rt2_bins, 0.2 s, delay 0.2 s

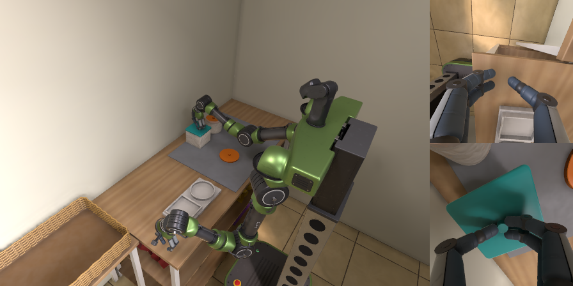R 791 -291 921, -4 2 -100, -94 34 4, 8, tips 0 -13 129, 12 13 131, -12 11 131. L 395 451 884, 0 0 -100, 100 3 0, 21, tips 0 20 145, 12 -18 146, -12 -18 146. Base. Camera -120 918 2009, 42 -66 -63, -82 -57 5

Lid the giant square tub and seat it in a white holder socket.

0 128 128 126 128 128 128 255 128 128 128 128 128 128 128 128 128 128 128 128 128 128 128 213 128 128 128 128 128 128 128 128 128 128 128 128
